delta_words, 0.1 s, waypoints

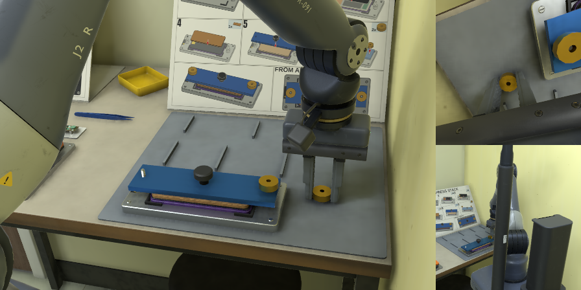R 128 442 573, 0 100 0, -96 0 27, 25. Base. Camera 458, -3 53 85, 100 6 0

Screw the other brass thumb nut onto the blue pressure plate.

R up 10 tipaway 0 close 25 B500500500
